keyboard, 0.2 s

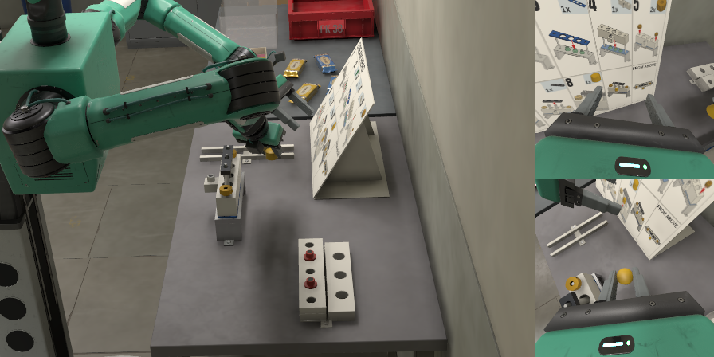R -44 1033 1897, 26 79 56, 91 0 -42, 27. L 35 1036 2070, 72 60 -36, -45 0 -89, 79. Base. Camera 1195, -3 51 86, 100 5 0

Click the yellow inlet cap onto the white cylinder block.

R> a11 r42 s2 e10 x26
